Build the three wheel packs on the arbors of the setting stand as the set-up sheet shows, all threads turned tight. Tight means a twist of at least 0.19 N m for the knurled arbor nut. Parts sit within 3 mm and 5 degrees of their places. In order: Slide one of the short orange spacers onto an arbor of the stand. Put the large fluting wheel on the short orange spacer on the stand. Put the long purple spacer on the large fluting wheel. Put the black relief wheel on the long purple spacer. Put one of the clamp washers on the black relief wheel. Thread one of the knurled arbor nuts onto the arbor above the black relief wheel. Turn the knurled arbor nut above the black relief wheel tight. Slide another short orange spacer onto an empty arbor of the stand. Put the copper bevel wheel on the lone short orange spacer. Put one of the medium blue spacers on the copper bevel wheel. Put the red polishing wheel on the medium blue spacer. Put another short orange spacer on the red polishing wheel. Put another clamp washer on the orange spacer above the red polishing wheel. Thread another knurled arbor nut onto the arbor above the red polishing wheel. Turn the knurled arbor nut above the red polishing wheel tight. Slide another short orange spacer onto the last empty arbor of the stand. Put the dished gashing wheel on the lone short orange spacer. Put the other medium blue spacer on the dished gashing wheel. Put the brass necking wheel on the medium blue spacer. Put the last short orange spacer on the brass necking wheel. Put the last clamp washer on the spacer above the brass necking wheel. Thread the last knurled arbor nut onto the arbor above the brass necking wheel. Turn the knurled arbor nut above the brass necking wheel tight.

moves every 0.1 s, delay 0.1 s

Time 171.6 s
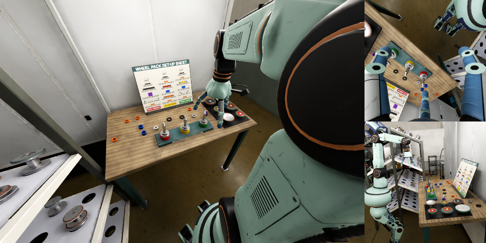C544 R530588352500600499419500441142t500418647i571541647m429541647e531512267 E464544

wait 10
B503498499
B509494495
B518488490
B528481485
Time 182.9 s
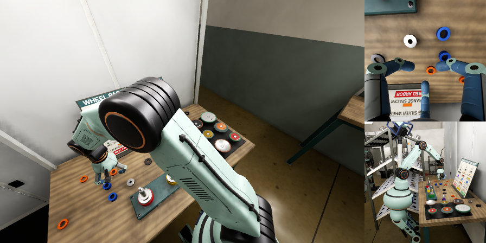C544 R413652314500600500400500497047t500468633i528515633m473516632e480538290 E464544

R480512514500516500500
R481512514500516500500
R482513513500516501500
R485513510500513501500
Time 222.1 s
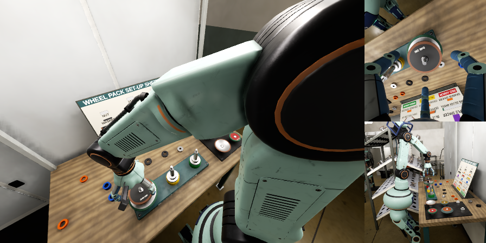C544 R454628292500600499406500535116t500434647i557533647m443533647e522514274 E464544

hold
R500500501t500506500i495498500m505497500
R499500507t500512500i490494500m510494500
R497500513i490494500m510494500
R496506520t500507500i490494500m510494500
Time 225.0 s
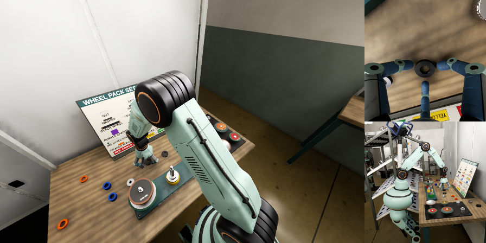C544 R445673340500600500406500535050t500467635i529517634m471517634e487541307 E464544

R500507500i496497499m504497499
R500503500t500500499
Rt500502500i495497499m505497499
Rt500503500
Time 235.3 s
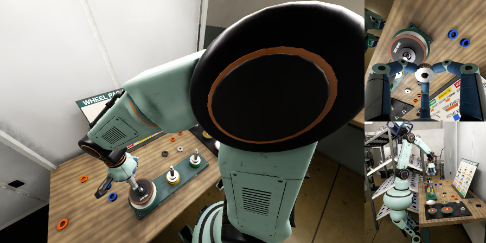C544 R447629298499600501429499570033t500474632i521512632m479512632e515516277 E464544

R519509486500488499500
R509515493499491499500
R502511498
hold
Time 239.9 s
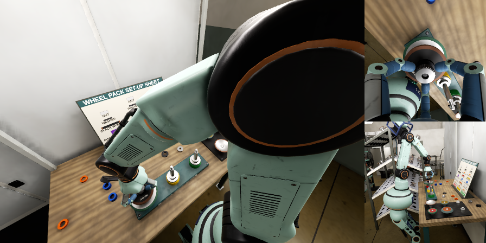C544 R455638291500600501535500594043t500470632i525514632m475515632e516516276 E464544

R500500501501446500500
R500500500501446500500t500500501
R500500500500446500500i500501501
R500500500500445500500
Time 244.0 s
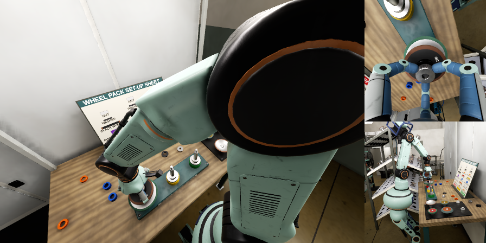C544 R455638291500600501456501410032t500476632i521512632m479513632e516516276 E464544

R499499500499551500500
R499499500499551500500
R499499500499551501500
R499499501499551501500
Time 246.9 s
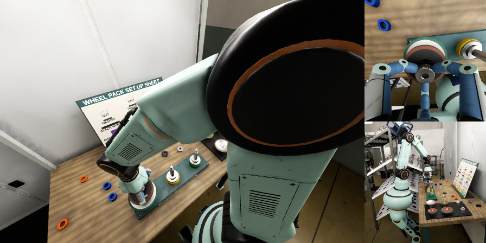C544 R455638291499600500600501501033t500475632i520512633m478512633e516516276 E464544

R500500500500474500500t500495500i505502500m497502500
R500500500500455499500t500497500i504502500
R500500500501447499500t500499500i502501500
R500500500501447500500
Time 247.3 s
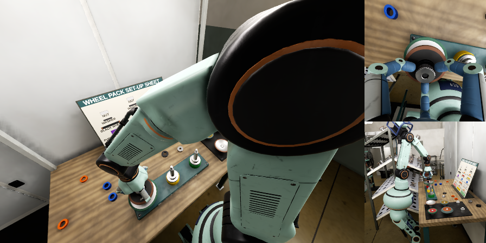C544 R455638292500600500592500538043t500470632i525515633m474514633e516516276 E464544

R500500500500446500500
R500500500500445500500
R500500500500447500500
R500500500501447500500
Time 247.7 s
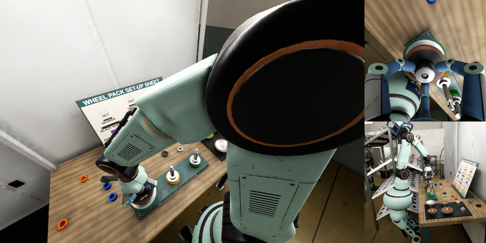C544 R455638292500600500534500594044t500470632i526515633m474515633e516516276 E464544

R500500500501447500500
R500500500500446500500
R500500500500446500500
R500500500501446500500
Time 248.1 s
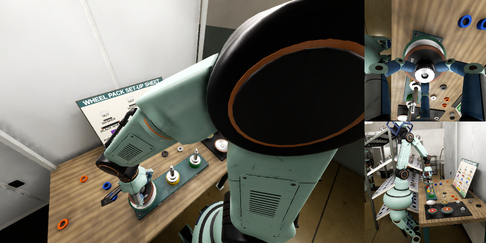C544 R455638291499600500455500589044t500470632i526515633m474515633e516516276 E464544

R500500500501446500500
R500500500501446500500
R500500500501446500500
R500500500501446499500
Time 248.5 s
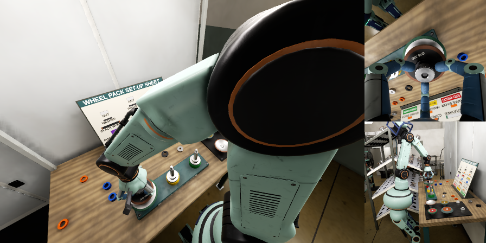C544 R455638292499600500404499527044t500470632i526515633m474515633e516516276 E464544

R500500500501446499500
R500500500500446500500
R500500500500446500500
R500500500501446500500
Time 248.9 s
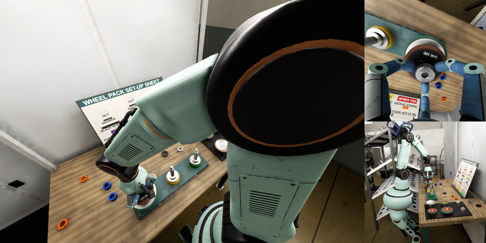C544 R455638291499600500415500448044t500470632i526515633m474515633e516516276 E464544

R500500500501446500500
R500500500501445500500
R500500500501447500500
R500500500501447500500
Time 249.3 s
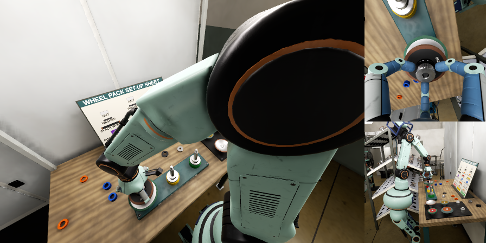C544 R455638292499600500481500402044t500470632i526515633m474515633e516516276 E464544

R500500500501445500500
R500500500501446500500
R500500500501447500500
R500500500500449500500
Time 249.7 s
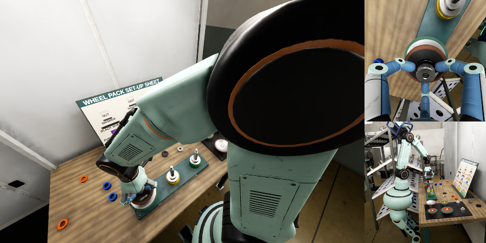C544 R455638292499600500559501419044t500470632i526515633m474515633e516516276 E464544

R500500500500468500500
R500500500500490500500
hold
hold
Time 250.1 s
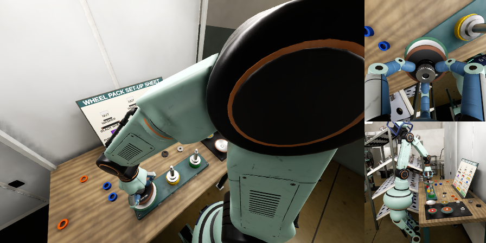C544 R455638291499600500590501456044t500470632i526515633m474515633e516516276 E464544

Rt500506500i496498500m505498500
hold
Rt500505500i496498500m505498500
Rt500503500i496497500m501500500
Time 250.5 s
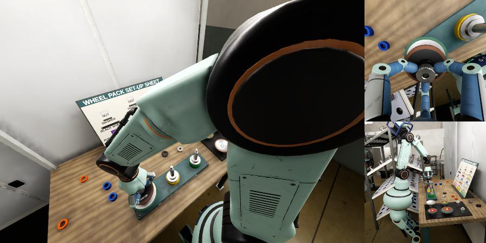C544 R455638291499600500590501456036t500475632i523513633m477513633e516516276 E464544

Rt500501499i496497498m505497497
Rt500508495i487492492m514492491
R500500500500504500500t500512493i482490487m519489487
R500500500500523500500i483491488
R500500500500543500500m517490489
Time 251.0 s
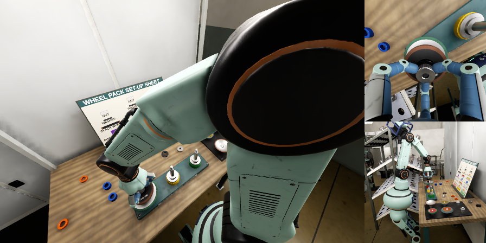C544 R455638291499600500586501449032t500477632i522512632m479512632e516516276 E464544

R500500500499552500500t500512493i482491488m518489488
R500500500499554500500t500513492i479490486m520488486
R500500500499554500500t500515491i477488483m522487483
R500499500499556500500t500516490i476488482m523486482
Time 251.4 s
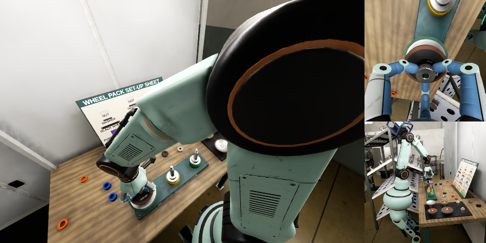C544 R455638291499600500525501403032t500477631i522512632m479512632e516516276 E464544

R500500500499555500500
R500500500499555500500
R500500500499554500500
R499500500499554500500
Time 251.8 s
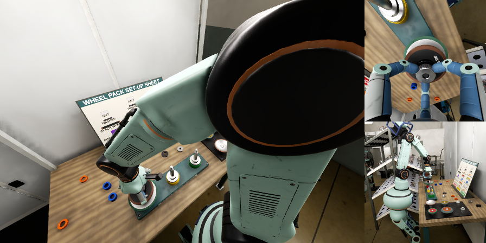C544 R455638292500600501445500416032t500477631i522512632m479512632e516516276 E464544

R499500500499555500500
R499500500499555501500
R499500500499555501500
R499500500499554501500
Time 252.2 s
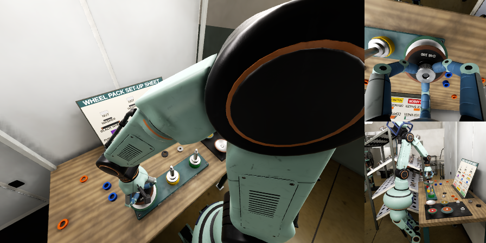C544 R455638292500600500401500485032t500477631i522511632m480512632e516516276 E464544

R499500500499555501500
R499500500499555501500
R498500500499555501500
R498500501500555500500
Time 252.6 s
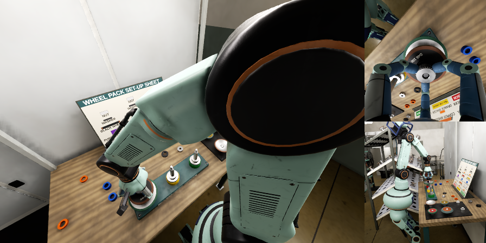C544 R455638291500600500422500563032t500477631i522511632m480512632e516516276 E464544

R499500501500555500500
R499500501500555501500
R499500501500555501500
R499500501500554501500i475489481m522486482
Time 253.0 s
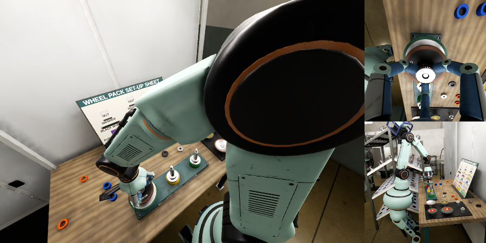C544 R455638291500600500494500600032t500477631i522511632m479512632e516516276 E464544

R499500501500555501500
R499500501500554501500
R499500501499555501500
R500500501499555500500
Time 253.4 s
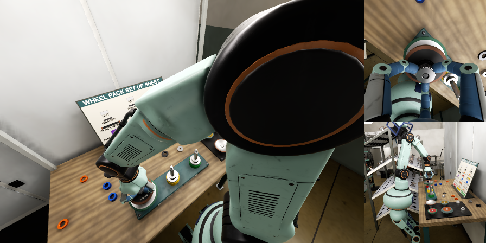C544 R455638291500600500570500571032t500477631i521512632m479512632e516516276 E464544

R500500501500554500500
R500500501500551500500
R500500501500531500500
R500500501500510500500
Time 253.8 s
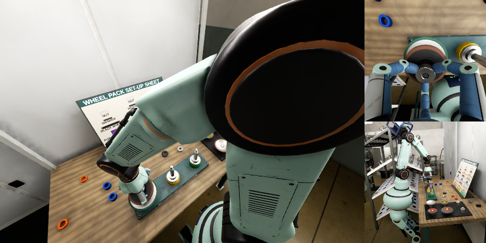C544 R455639291499600500600501503032t500477632i521512632m479512632e516516277 E464544

hold
hold
Rt500508496i486494492m513492493
R500499501501498500500t500501500i499500500m501500500
R500500501501496500500t500498500i502501500m499501500
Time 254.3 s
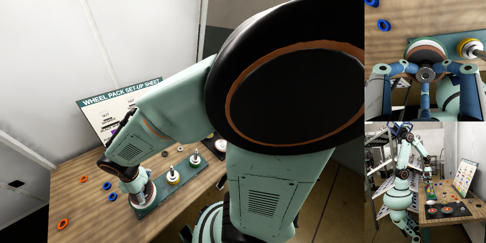C544 R455638291499600500600501499032t500476632i521512632m479512632e516516277 E464544

R500500500500492500500t500496500i504502500m497502500
R500500500500474500500t500495500
R500500500500455500500t500497500i503501500m498502500
R500500500501448500500
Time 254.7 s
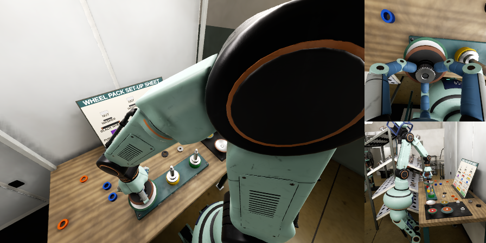C544 R455638291499600500596501529040t500472632i524514633m475513633e516516276 E464544

R500500500501447500500t500499500i501501500
R500500500501446500500
R500500500501446500500
R500500500500446499500
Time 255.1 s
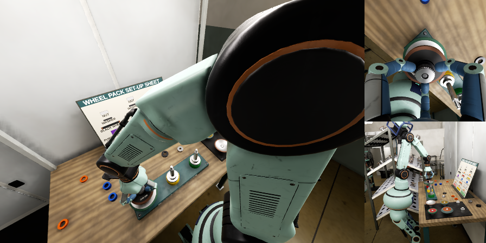C544 R455638292499600501545500589043t500471632i526515633m474515633e516516276 E464544

R500500500500445499500
R500500500501446500500
R500500500501447500500
R500500500500446500500
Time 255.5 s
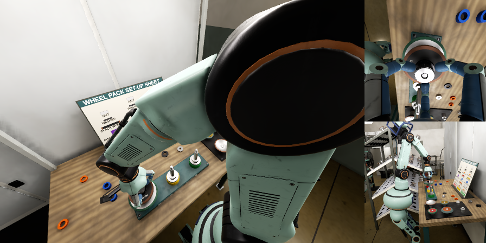C544 R455638291499600501465499594043t500471632i526515633m474515633e516516276 E464544

R500500500500445500500
R500500500501446500500
R500500500501446500500
R500500500501446500500
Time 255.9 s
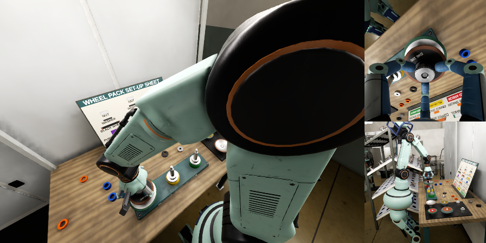C544 R455638291499600500407499537043t500471632i526515633m474515633e516516276 E464544

R500500500501447500500
R500500500501447499500
R500500500501446499500
R500500500500446500500
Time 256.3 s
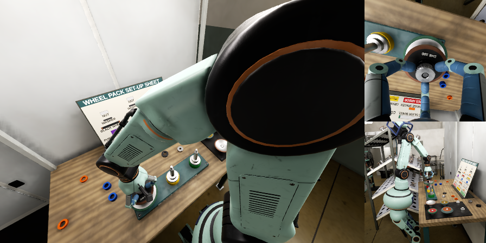C544 R455638292500600501410500457043t500471632i526515633m474515633e516516276 E464544

R500500500500447500500
R500500500501446500500
R500500500501446500500
R500500500501446500500
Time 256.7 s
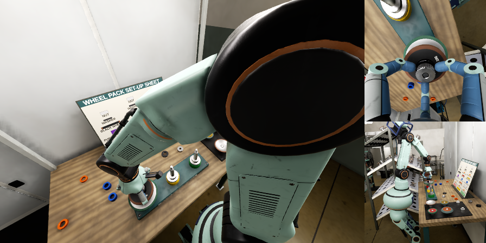C544 R455638291499600500470500405043t500471632i526515633m474515633e516516276 E464544

R500500500501446500500
R500500500501445500500
R500500500501446500500
R500500500501446500500
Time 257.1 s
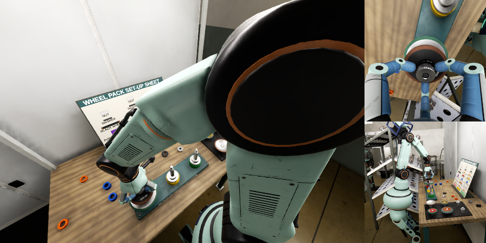C544 R455638291499600500550501413043t500471632i526515633m474515633e516516276 E464544

R500500500500450500500
R500500500500469500500
R500500500500489500500
hold
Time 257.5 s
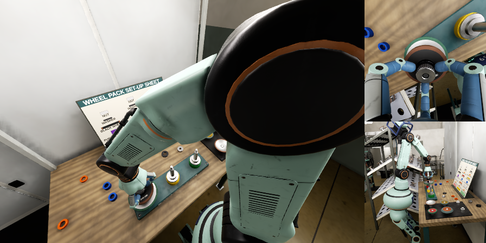C544 R455638291499600500590501455043t500471632i526515633m474515633e516516276 E464544

hold
Rt500506501i496498500m505498500
hold
Rt500505500i496497500m504498500
Rt500503500i496497500m500499500
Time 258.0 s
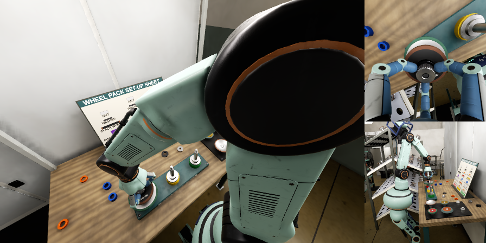C544 R455638291499600500590501456036t500475633i523514633m477513633e516516276 E464544

Rt500505497i491495495m509494495
Rt500510493i484491489m517490489
R500500500500504500500t500512492i482490487m519490487
R500500500500523500500t500511493i483491488
R500499500500544500500m517490488
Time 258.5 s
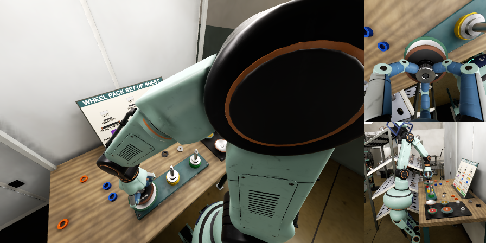C544 R455639291499600500589500454032t500477632i521512632m479512632e516516276 E464544

R500499500500553500500t500512493i482490488m518490488
R500500500499555500500t500513491i479489485m520488485
R500499500499554500500t500515490i477488483m522487483
R500499500499555500500t500516490i476488482m523487482
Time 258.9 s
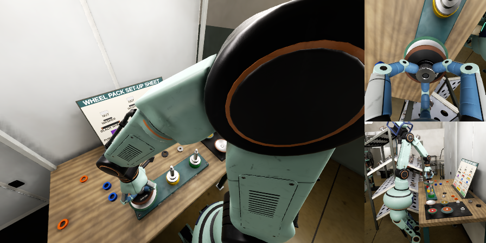C544 R455639291499600500535501406032t500477632i522512632m479512632e516516276 E464544

R500499500499555500500
R500499500499555500500
R499499500499555500500
R499499500499555500500
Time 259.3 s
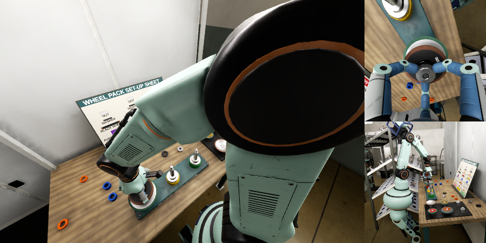C544 R455639292500600500454500411032t500477632i522512632m479512632e516516276 E464544

R499499500500555501500
R499499500500554501500
R499499500499554501500
R499499500499555501500
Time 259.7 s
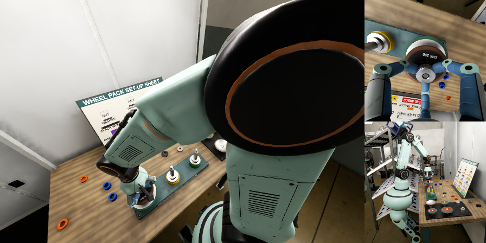C544 R455639292500600501403500474032t500477632i522512632m479512632e515516276 E464544

R499499500499555501500
R498499500499554501500
R498499501499555501500
R499499501499554501500
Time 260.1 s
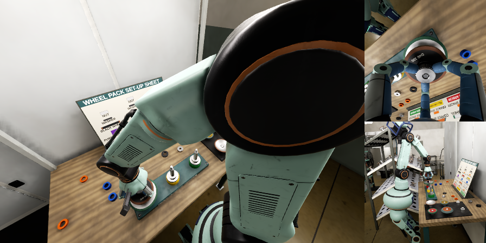C544 R455639291500600500416500555032t500477632i522512632m479512632e515516276 E464544

R499500501499555501500
R499500501500555500500
R499499501500554500500
R499500501500555501500
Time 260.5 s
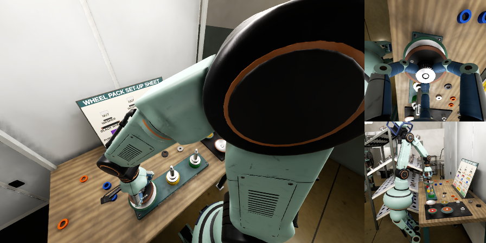C544 R455639291500600500484500599032t500477632i522512632m479512632e515516277 E464544

R499500501500554501500
R499499501499554501500
R499499501499554501500
R500500501500555500500
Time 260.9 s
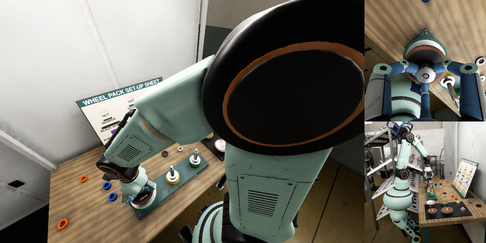C544 R455639291500600500562500579032t500477632i521512632m479512632e515516277 E464544

R500500501500555500500
R500500501500551500500
R500499501500532500500
R500499501500511500500
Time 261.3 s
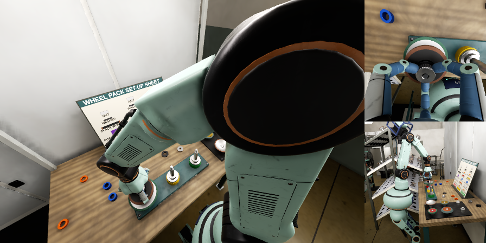C544 R455639291500600500600500509032t500477632i521512632m479512632e515516277 E464544

Ri476488481
hold
Rt500512492i481491486m519489487
R500499501500498500500t500504498i493496497m507496497
R500499501500497500500t500499500i501500500m499500500
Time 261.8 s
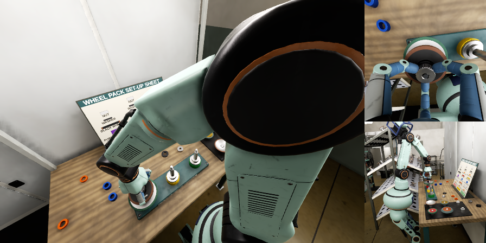C544 R455639291500600500600500498032t500477632i521512632m479512632e515516277 E464544

R500500501500496500500t500497500i503501500m498502500
R500500500500492500500t500495500i504502500m497503500
R500500500500474500500
R500500500501456500500
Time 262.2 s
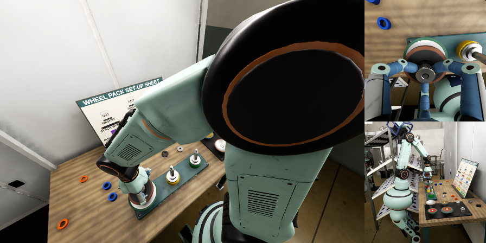C544 R455639291500600500600500506038t500473632i524513633m476513633e515516277 E464544

R500500500501448500500i501501500
R500500500500446500500t500499500m499500500
R500500500500446500500
R500500500501446500500
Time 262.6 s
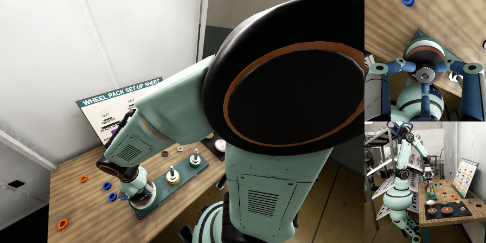C544 R455639291500600500570500572042t500471632i526514633m475515633e515516277 E464544

R500500500501446500500
R500500500500446500500
R500500500500446500500
R500500500501446500500
